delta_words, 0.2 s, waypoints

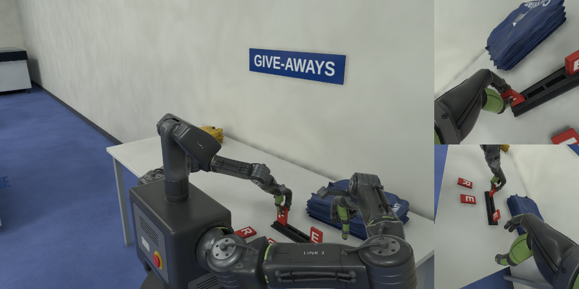R 357 619 941, 1 100 2, 2 -2 100, 66, tips 15 6 124, 24 88 126, 6 87 125, -10 40 66, -21 39 59. L 242 747 1263, 4 100 4, -82 5 -58, 6, tips 14 -35 124, 24 -55 126, 4 -56 125, -10 -43 56, -22 -42 51. Base. Camera 828, -1 34 94, 100 3 0

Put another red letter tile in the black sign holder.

R open 1t500500500i500500500m500500500r500500499l500500500 L near 1 cw 2 close 6t503464482i494522489m501516491r500500500l501501501 B500500500
